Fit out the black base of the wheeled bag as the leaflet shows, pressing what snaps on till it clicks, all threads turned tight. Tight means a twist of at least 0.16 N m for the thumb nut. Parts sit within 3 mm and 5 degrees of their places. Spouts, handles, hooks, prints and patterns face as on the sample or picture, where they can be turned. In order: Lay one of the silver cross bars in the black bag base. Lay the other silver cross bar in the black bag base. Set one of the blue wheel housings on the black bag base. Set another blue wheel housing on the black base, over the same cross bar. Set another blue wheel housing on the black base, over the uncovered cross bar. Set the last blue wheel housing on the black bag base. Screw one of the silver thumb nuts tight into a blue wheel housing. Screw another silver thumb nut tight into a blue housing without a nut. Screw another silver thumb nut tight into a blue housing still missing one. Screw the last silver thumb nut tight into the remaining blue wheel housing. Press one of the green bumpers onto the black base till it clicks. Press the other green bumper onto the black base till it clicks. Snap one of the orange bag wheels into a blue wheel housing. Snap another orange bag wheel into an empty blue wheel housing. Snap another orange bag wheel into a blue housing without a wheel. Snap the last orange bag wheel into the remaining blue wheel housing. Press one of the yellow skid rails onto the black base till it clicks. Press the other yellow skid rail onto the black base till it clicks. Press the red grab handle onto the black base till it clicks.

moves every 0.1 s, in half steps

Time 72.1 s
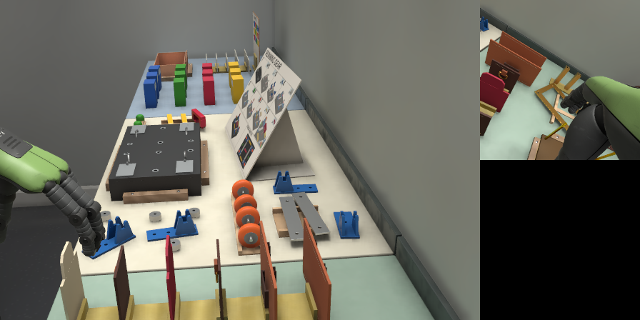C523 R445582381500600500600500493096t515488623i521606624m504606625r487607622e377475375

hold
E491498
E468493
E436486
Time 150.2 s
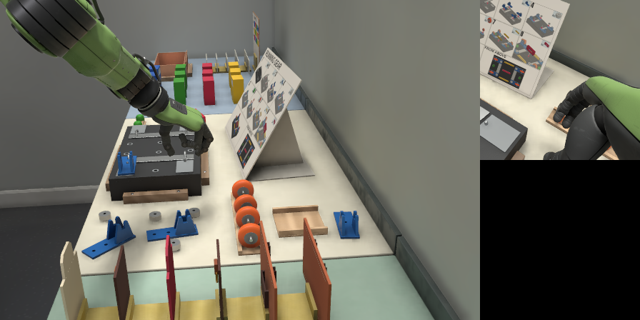C523 R472608511493596527598501521042t515518624i524575625m507575625r490540566e442525428

hold
hold
hold
B500500501
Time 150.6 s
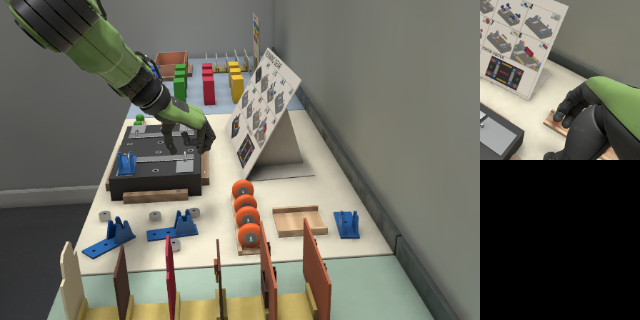C523 R473608511494596527598501521042t515518624i524575625m507575625r490540566e442524429

B500500511
B500500528
B500500542
R500500504 B500500543
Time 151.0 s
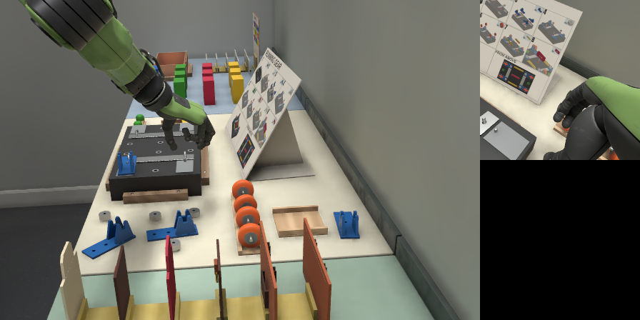C523 R472608519492596526596500528042t515518624i524575625m507575625r490540566e447524435

B500500532
B501500513
R499500497 B509500493
B521500478
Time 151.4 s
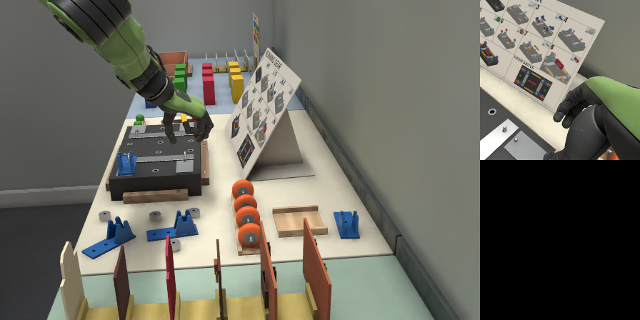C523 R471607527491596526594500533042t515518624i524575625m507575625r490540566e451525442

B534499466
R506502506 B546498457
B555497450
R502502501 B560497445
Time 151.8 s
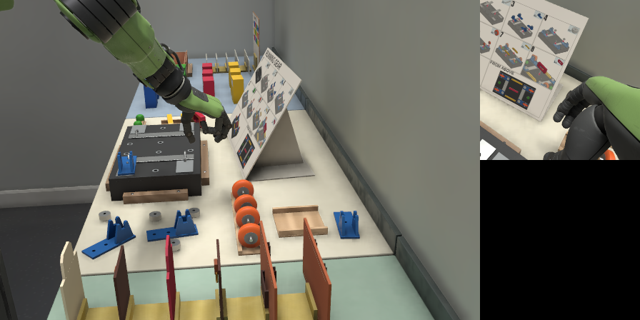C523 R481607527493596527597500523042t515518624i524575625m507575625r490540566e453524445

B563497442
B563497442
B561497444
B555497449
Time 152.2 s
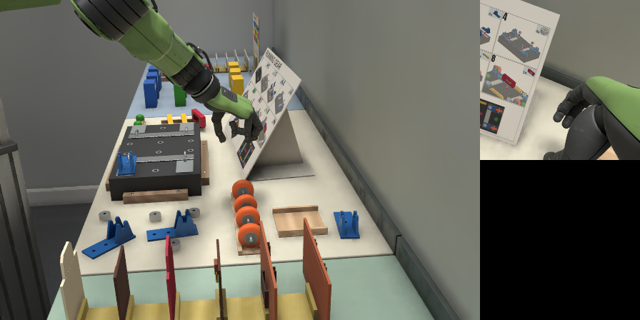C523 R501608525498596527600501504042t515518624i524575625m507575625r490540566e457524450

B546498458
B535499469
B523499480
B511499490
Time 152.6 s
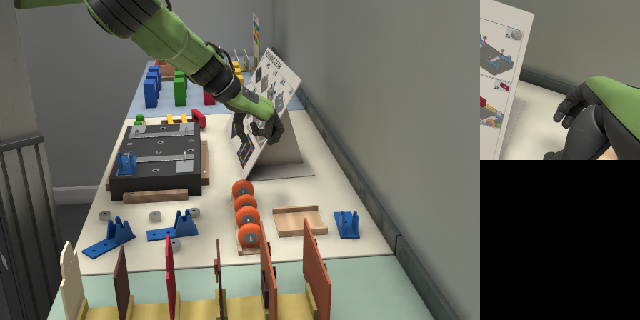C523 R512608523501596527600501494042t515518624i524575625m507575625r490540566e459524453

hold
hold
hold
hold
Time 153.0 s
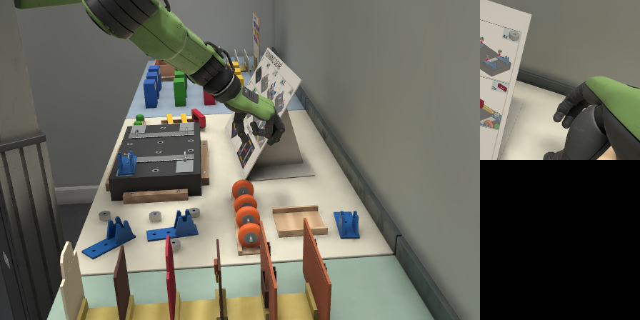C523 R511608523501596527600500494042t515518624i524575625m507575625r490540566e459524453

R502500502
hold
hold
R509502494498500498500
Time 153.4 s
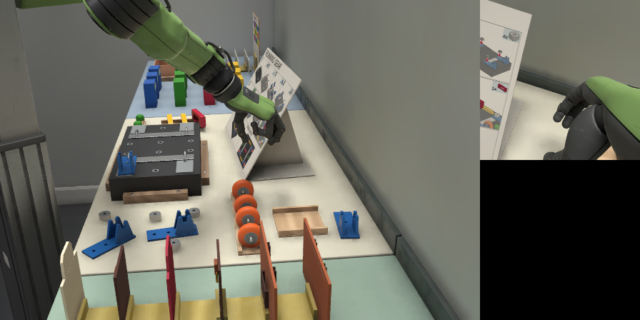C523 R512608523501596527600500494042t515518624i524575625m507575625r490540566e459525453

R523508486497500495500
R544516474493500493500
R559520463492500490500
R569522451490498490500
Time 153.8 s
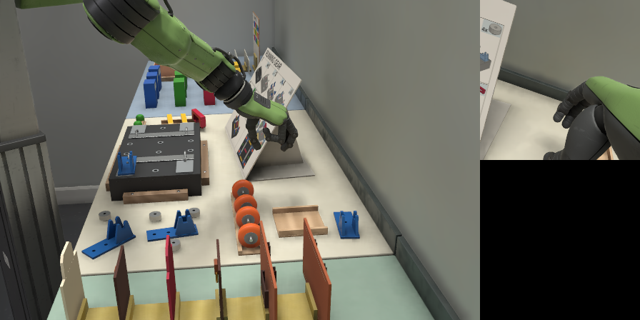C523 R518610519505597524600496494042t515518624i524575625m507575625r490540566e459527454

R574522446488498487500
R573520441488500487500
R570520439488502489500
R568520436486502489500
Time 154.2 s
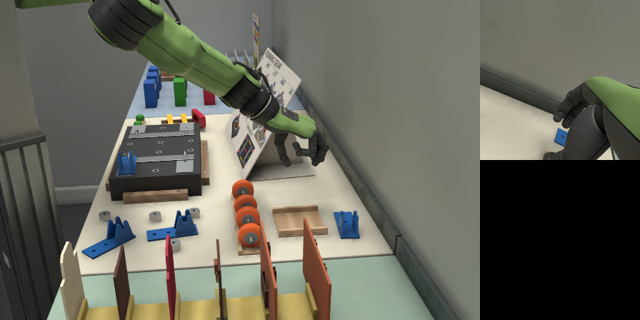C523 R534615506513598516599488495042t515518624i524575625m507575625r490540566e460530456

R567518434486500489500
R563516429486500489500
R560518426486502491500
R551524431487502491500
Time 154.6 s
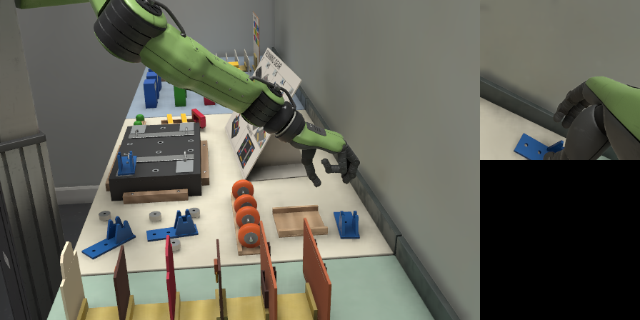C523 R549619489521598505598480497042t515518624i524575625m507575625r490540566e461536459

R541528439489502494500
R524530462493502496500
R511528488
R504516501
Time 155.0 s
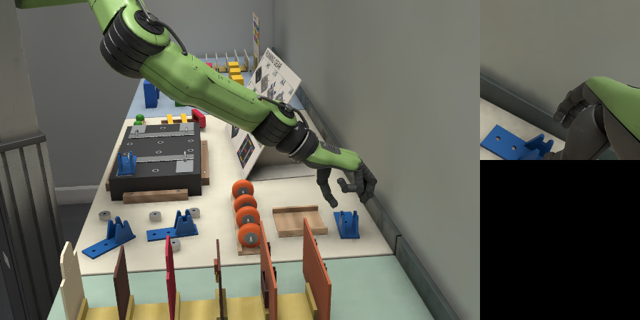C523 R554625480523597500597477497042t515518624i524575625m507575625r490540566e461543464

hold
R502500500500500500500
hold
hold
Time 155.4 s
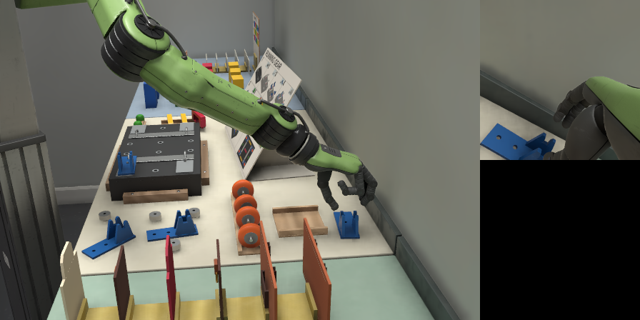C523 R555626480524597499597476497042t515518624i524575625m507575625r490540566e461544465

R502514500
R502530500
R502540500500500500500
R502540502
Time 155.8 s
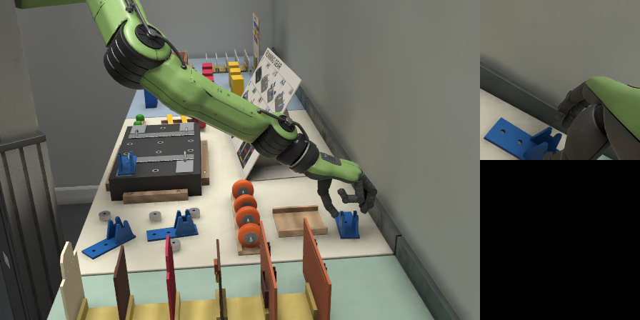C523 R555630480524597499597476497042t515518624i524575625m507575625r490540566e460549469

R500534502
R500526502
hold
R500504500
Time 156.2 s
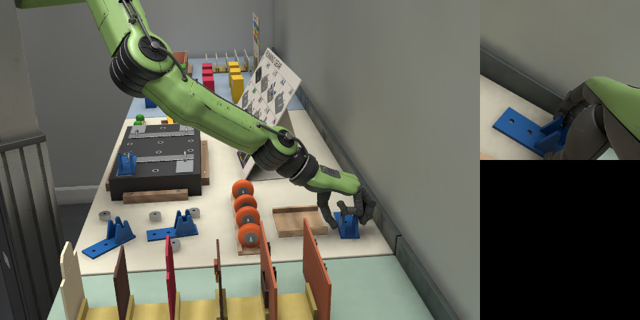C523 R555637481524597500597476497042t515518624i524575625m507575625r490540566e460554474

hold
hold
Rt500504500i500497500m499496500
Rt500505500i500496500m499495500
Ri500496500m500495500
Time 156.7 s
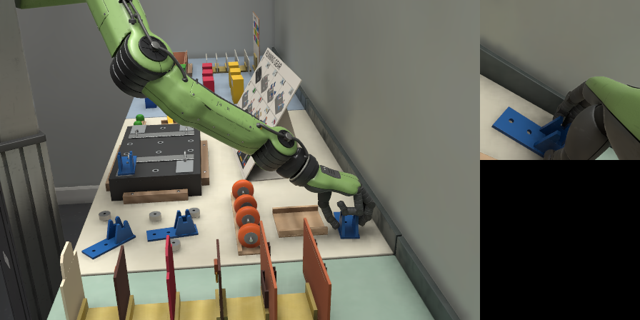C523 R555637480524597499597476497034t515522624i524572625m506571625r490540566e461554474

Rt500504500i500496500m500495500
Ri500496500m500495500
Rt500499500i500496500m500500499
Rt500501500i499500500m500499499
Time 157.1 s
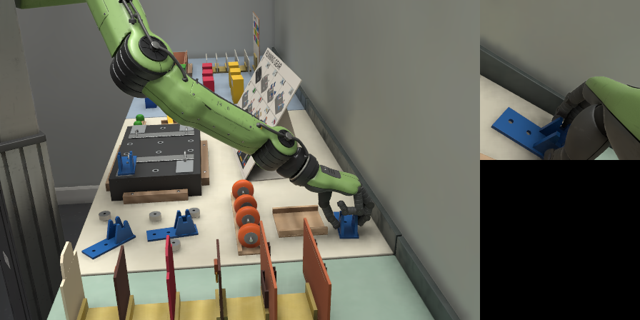C523 R555637480524597499597476497032t515522624i524569625m506569625r490540566e461554474

Rt500507499i500499500m500497499r500500499
Rt501512498i500497499m500495499r500500497
Ri500496499m500495499
Rt500510498i499495499m500494499r500500497
Rr500500497
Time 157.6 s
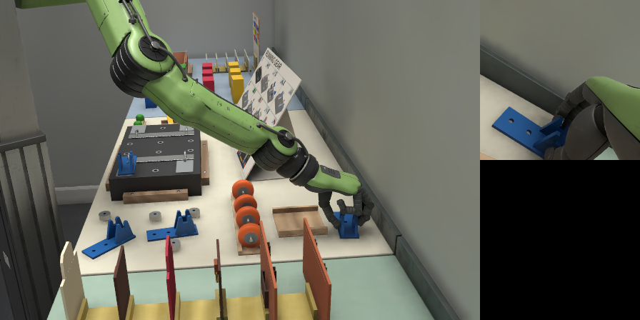C523 R555637480524597499597476497029t515524624i523569625m506568626r490540561e461554474

hold
Rr500500497
hold
R500498500r500501497
R503486496
R506468493498500500500
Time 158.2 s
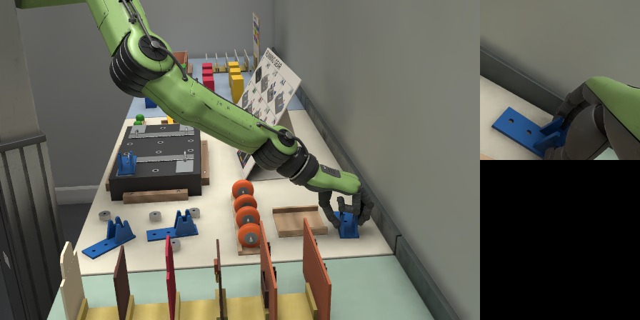C523 R555636480524597499597476497029t515524624i523569625m506568626r490541557e461553473

R506440501i500496499r500501499
R509422518498500498500
R515422548498500498500
R520430573497500495500r500501499
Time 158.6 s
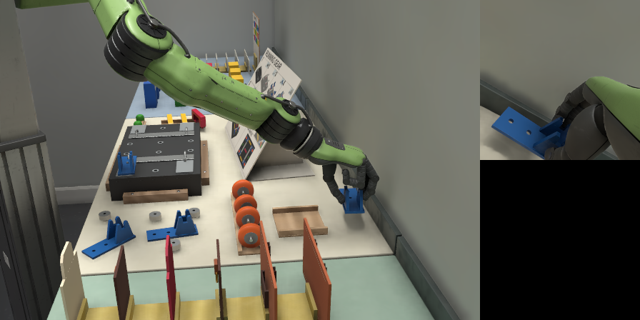C523 R557622484526597498597474497029t515524624i524568625m507568626r490542556e462544465

R523436586495500495500
R525436589493498493500
R519434586495498493500
R516430583495500493500
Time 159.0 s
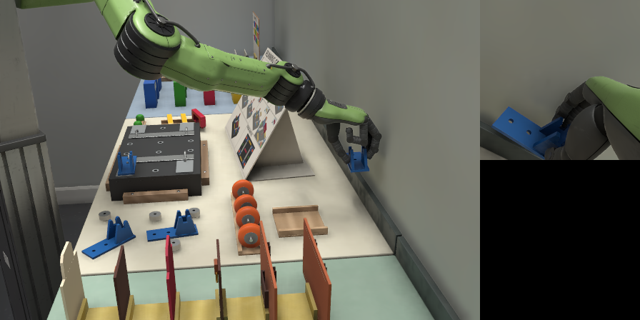C523 R563608502530595494595470499029t515524624i524568625m507568626r490543555e465544468

R510428580495500495500
R506424579495500495500
R503420574495500495500
R498416571495500495500
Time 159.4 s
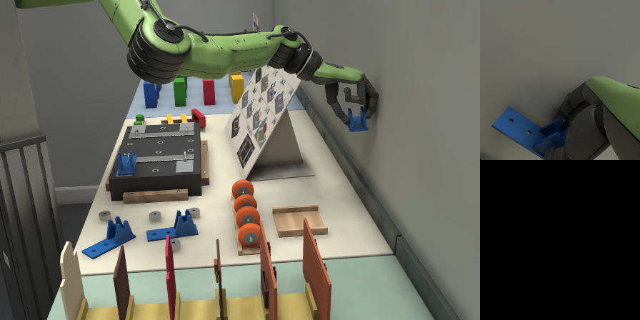C523 R564592518534594490594466499029t515523625i524568625m506567626r490543555e469548474

R492414568495498497500
R489414563495498497500
R483414556496500497500
R476416546496500497500
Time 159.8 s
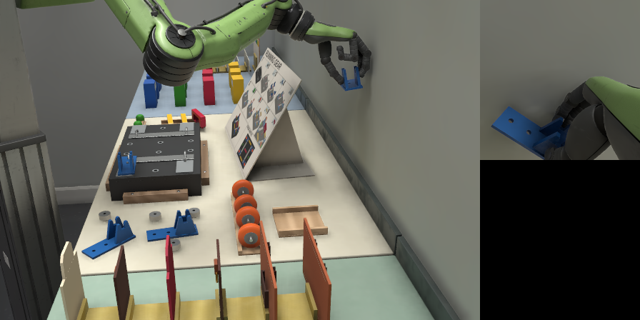C523 R562573532537592487593463501029t515524624i524568625m507568626r490543555e474551481

R479438532496498499500
R485460522
R494482509
R498494502500500500500
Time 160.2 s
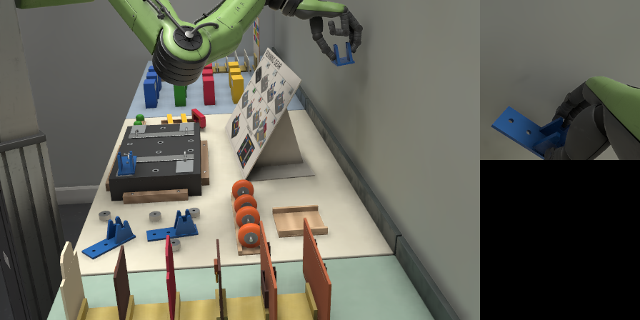C523 R559563537537592485593463502029t515524624i524568625m507568626r490543555e477552485

R500500500
hold
hold
B500500495
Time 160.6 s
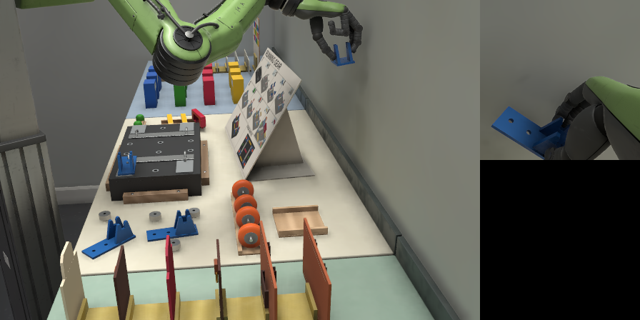C523 R559563536537592485593463502029t515524624i524568625m507568626r490543555e477552485

B500500487
B499500476
R498500498 B499500465
Rt501511498 B500500455
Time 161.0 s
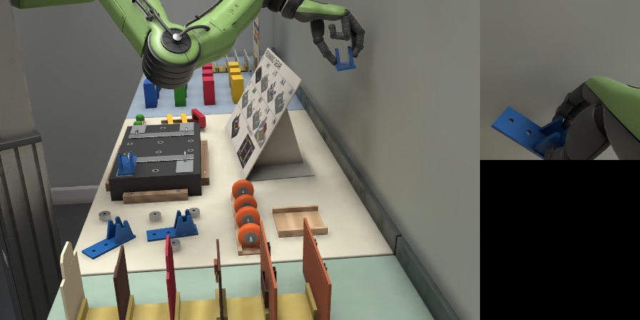C523 R558563526536592483593463496029t515524624i524568625m507568626r490543555e472552480

R498498498 B500500447
B500500442
R498500500 B499500435
B499500429
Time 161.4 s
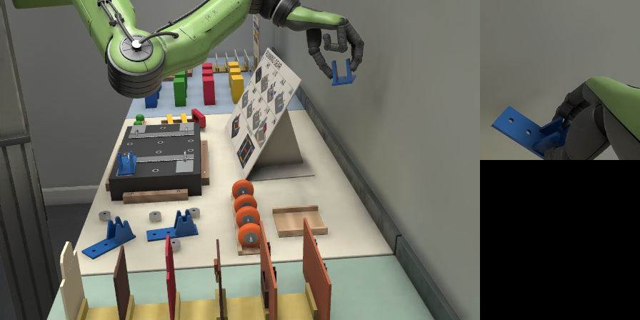C523 R550563493532592476590463478029t516524625i524568625m507568626r490543555e459552466

R498498498 B499500423
B500500420
B499500419
B499500418
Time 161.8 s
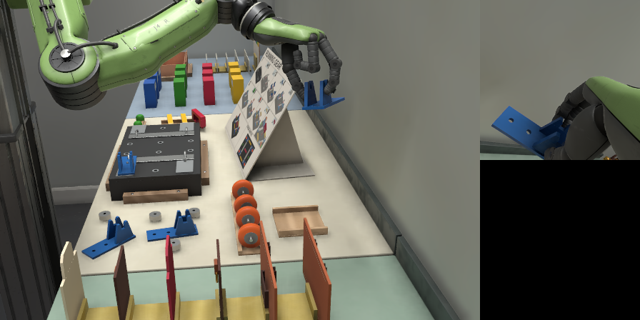C523 R532563456526592469582462457029t516524625i524568625m507568626r490543555e438552452

R498498501500500500500 B499500419
B499500420
B499500423
B499499427
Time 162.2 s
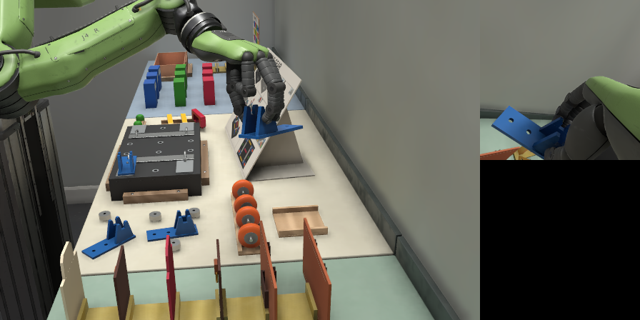C523 R506563425518592464570462439029t516524625i524568625m507568626r490543555e413551443

B499499433
B499499440
R501498502 B499499446
B499499454
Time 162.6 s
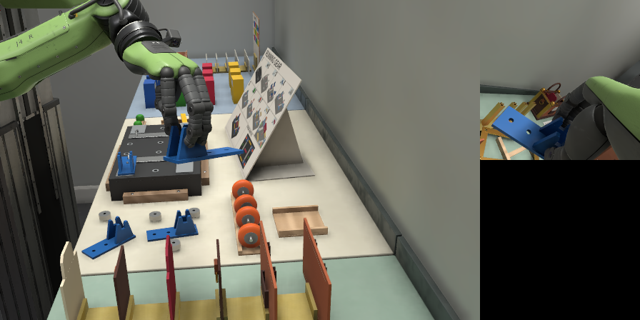C523 R482563407511592461558462428029t516524625i524568625m507568626r490543555e393552441

B499499464
R501500501 B499499474
B499499484
R504498501
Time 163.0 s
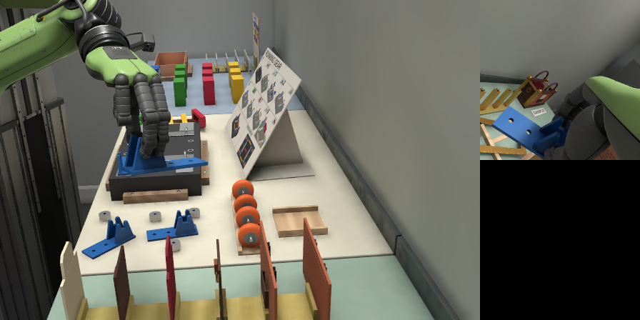C523 R472563401509592461553462424029t516524625i524568625m507568626r490543555e384552441

B495499502
R501500501 B486499511
B475499516
B466499517
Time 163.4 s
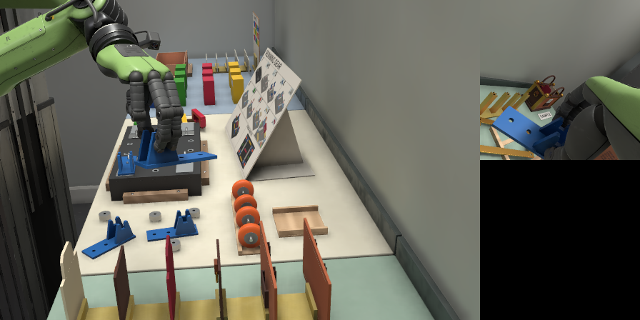C523 R475564408511592462558463427029t516524625i524568625m507568626r490543555e385552442

B458499519
R497496503 B450499525
B444499531
B438499537
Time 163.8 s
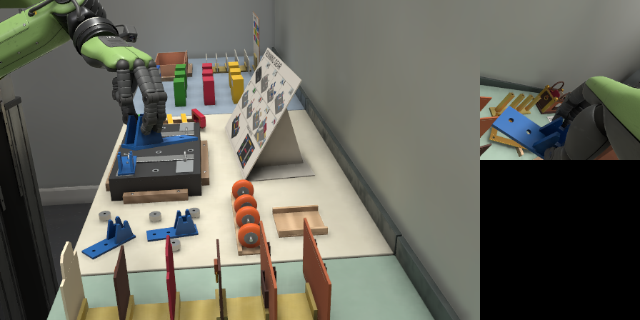C523 R469563421514592463564463433029t516524625i524568625m507568626r490543555e375552448

B435499541
B432499545
B431498547
B431498548
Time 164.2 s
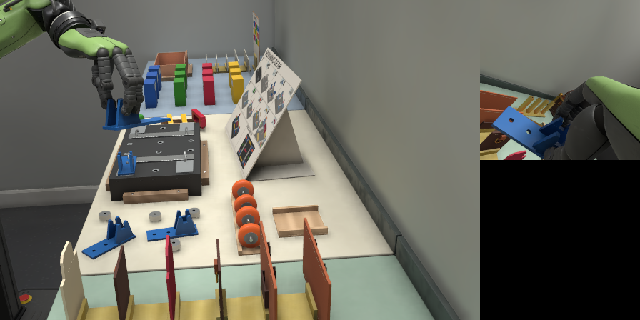C523 R456563443520592465574463444029t516524625i524568625m507568626r490543555e362552454

R501502502500500500500 B433499547
B437499545
B442499544
B448499541
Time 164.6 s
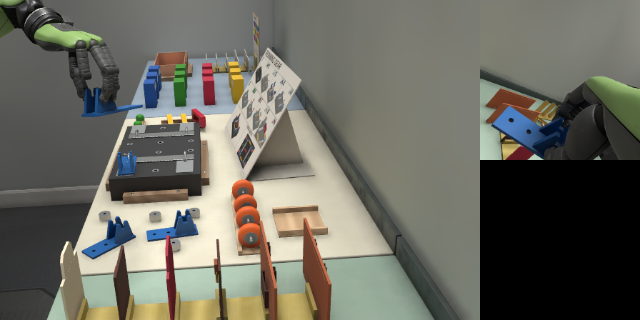C523 R443563460524592468581463454029t516524625i524568625m507568626r490543555e348552458

R504502500 B455499534
B463500529
B472500521
R502500499 B482500515
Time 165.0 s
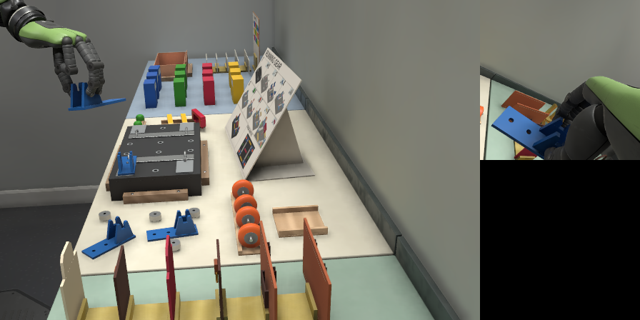C523 R436563468527592470584463460029t516524625i524568625m507568626r490543555e340552460

R504502499 B491500508
B498501506
B501501509
B501501510
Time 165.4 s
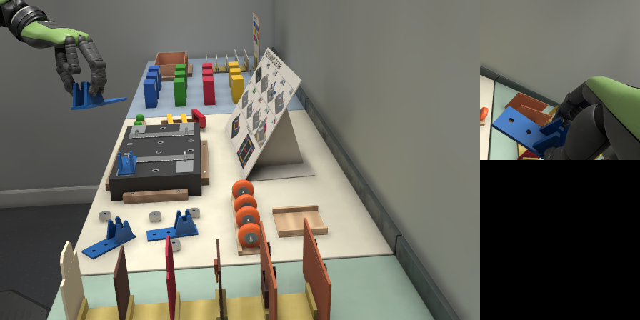C523 R437563471527592471585463462029t516524625i524568625m507568626r490543555e340552460

hold
hold
hold
hold
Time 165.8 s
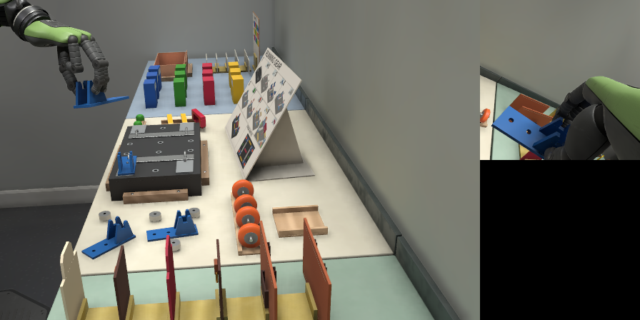C523 R437563471527592471585463462029t516524625i524568625m507568626r490543555e341552460

Ri500497500m499494498
hold
hold
R507510502500498502500 B500500500
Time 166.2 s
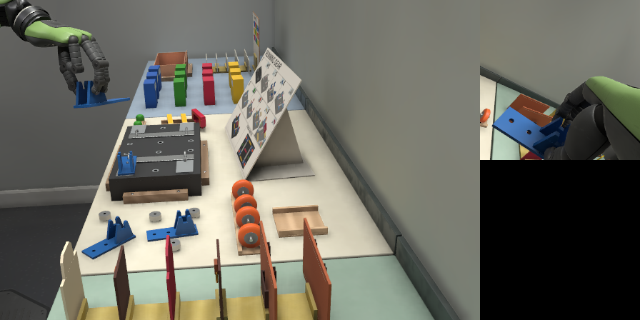C523 R437563472527592471585463462029t516524625i524569626m506568626r490543555e341552460

R518524508503496503500
R535544516505492505500
R547558525508490506500
R552570535508486508500
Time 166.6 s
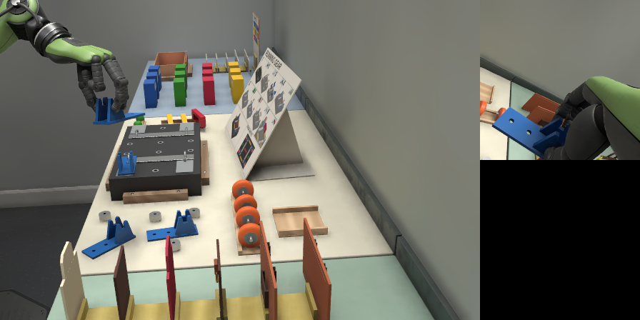C523 R445574476525594477589468466029t516524625i524569626m506568626r490543555e344558468

R550572545508484506500
R546570555508482506500
R544566561508482506500
R541562568507482504500
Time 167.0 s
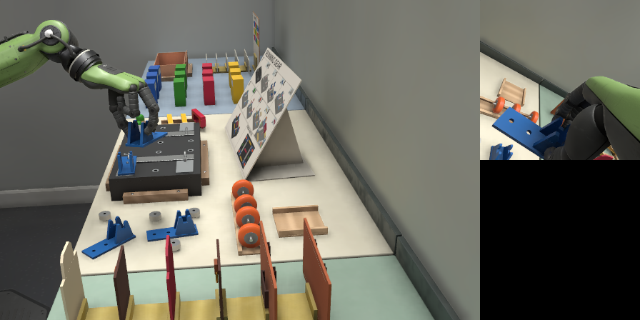C523 R455589488522596485594475476029t516524625i524569626m506568626r490543555e350564483

R538558573507482502500
R534554578505482503500t499511498m500495498
R531550583505482503500
R527546586504482501500
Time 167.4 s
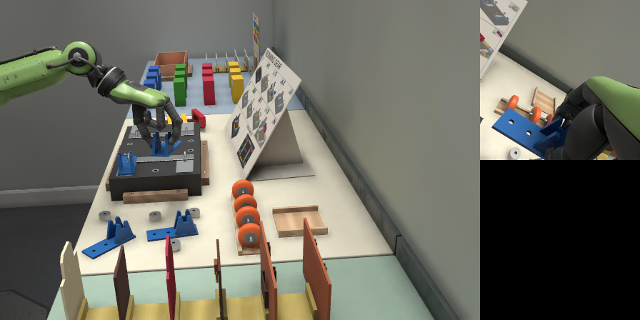C523 R462601505521597492597478489029t515524625i524569626m506568626r490543555e355567498

R524542589504480501500
R520538592504480501500
R519534594504482499500
R514536591504482499500
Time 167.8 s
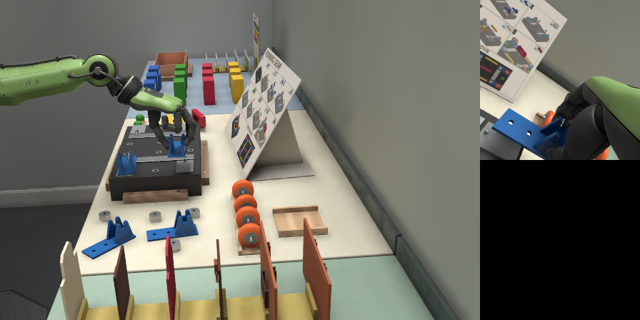C523 R467609524522598498598478502029t515524625i524569626m506568626r490543555e360567511

R512534582504484499500
R505534552
R501530520502496500500
R499518504
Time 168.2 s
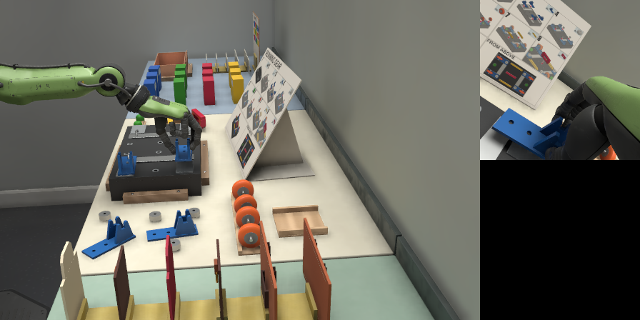C523 R468616533522598500597478508029t515524625i524569626m506568626r490543555e362566518

hold
hold
R498500500
hold
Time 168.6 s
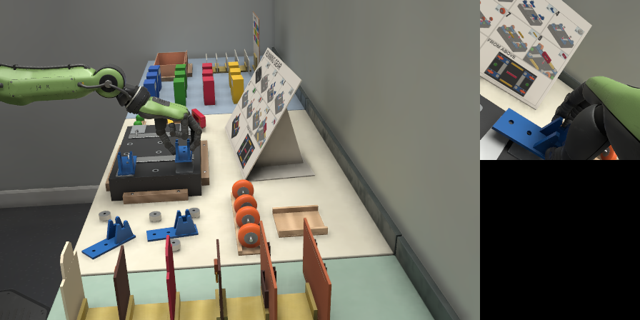C523 R468616534522598500597478508029t515524625i524569626m506568626r490543555e362566518

R499500502
R499498504500498498500
Rt501510497
R499500502
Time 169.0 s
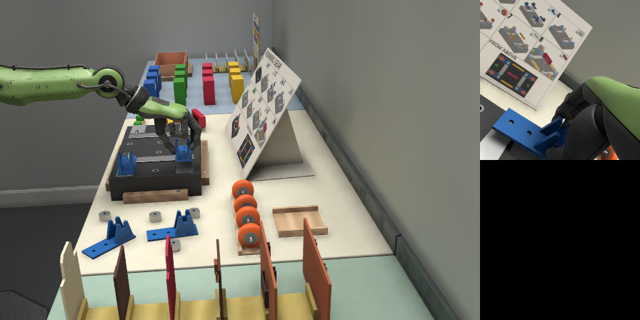C523 R467616534523597500597477508029t515524624i524569626m506568626r490543555e361566518

hold
hold
hold
R500502500500500498500
R500504500
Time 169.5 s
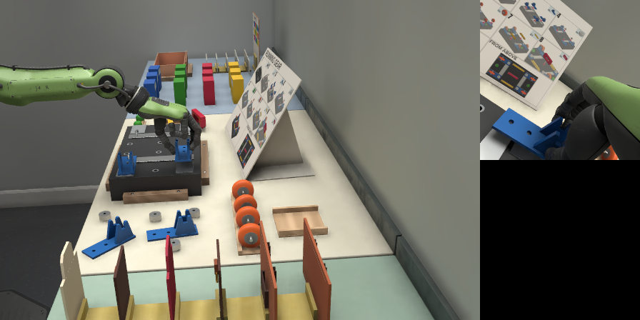C523 R468616534523597500597477509029t515524624i524569626m506568625r490543555e361566518

R500506500500498498500
R500506500
R500510500
R498514500
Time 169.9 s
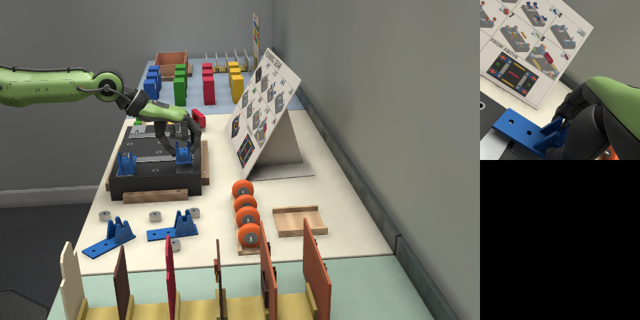C523 R468617534524597500597476509029t515524624i524569626m506568625r490543555e361566518

R500514500
R500516500
R500514500
R500508500
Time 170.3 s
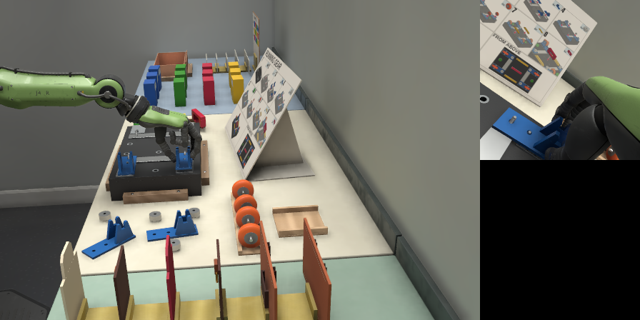C523 R467621534524597500597476509029t515524624i524569626m506568625r490543555e362566518

Rt501510498i499496498
hold
hold
Rt500508499i500497500m500496499
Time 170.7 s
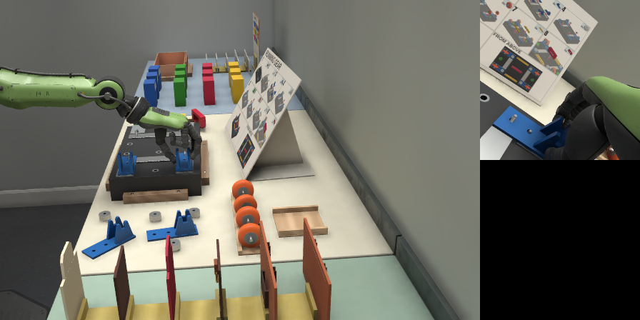C523 R467622534524597500597476509029t516524624i523569625m506568625r490543555e362566518

Rt500503500i500499500m500499500
Rt500499500i500501500m500501500
Rt500498500i500502500m500502500
Rt500497500i500503500m500503500
